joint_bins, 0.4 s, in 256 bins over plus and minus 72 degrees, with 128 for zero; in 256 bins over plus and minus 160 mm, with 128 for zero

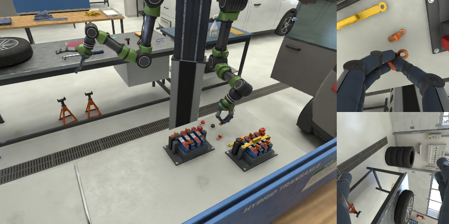R joints 60 5 126 0 -109 -1, 337 -672 389, 44 -76 -47, 24 -41 88, 126, tips 0 -75 146, 12 74 147, -12 74 147. L joints 23 -13 110 37 -102 90, 357 275 136, -6 4 -100, 26 -96 -6, 0, tips 0 9 146, 12 -5 146, -12 -9 147. Torso joints 841. Base. Camera 1377 127 911, -79 -14 -60, -20 98 3

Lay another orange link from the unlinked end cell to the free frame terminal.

128 128 128 128 128 128 255 128 128 128 128 128 128 128 128 128 98 137 124 128 135 146 0 128 128 128 128 128 128 128 128 128 128 128 128 128
